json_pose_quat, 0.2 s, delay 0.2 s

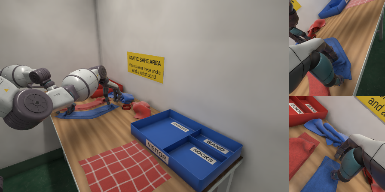R 778 76 48, 0 0 -100, 95 32 0, 44, tips 21 26 153, 30 90 155, 6 90 154. L 473 132 27, -1 0 -100, -78 63 0, 52, tips 22 -22 153, 30 -94 155, 6 -95 154. Base. Camera 382 -884 477, 54 76 -36, 82 -57 1
{"right": {"position": [0.778, 0.076, 0.048], "rotation": [0.000, 0.582, 0.813, 0.000], "gripper": 0.044, "thumb": [0.021, 0.026, 0.153], "index": [0.030, 0.090, 0.155], "middle": [0.006, 0.090, 0.154]}, "left": {"position": [0.473, 0.132, 0.027], "rotation": [0.003, 0.433, -0.902, -0.001], "gripper": 0.052, "thumb": [0.022, -0.022, 0.153], "index": [0.030, -0.094, 0.155], "middle": [0.006, -0.095, 0.154]}, "base": [0.000, 0.000, 0.000]}

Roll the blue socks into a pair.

{"right": {"position": [0.735, 0.028, 0.085], "rotation": [0.000, 0.553, 0.833, 0.000], "thumb": [0.022, 0.025, 0.153], "index": [0.030, 0.090, 0.154]}, "left": {"position": [0.472, 0.132, 0.027], "gripper": 0.053, "index": [0.030, -0.095, 0.155], "middle": [0.006, -0.095, 0.155]}}
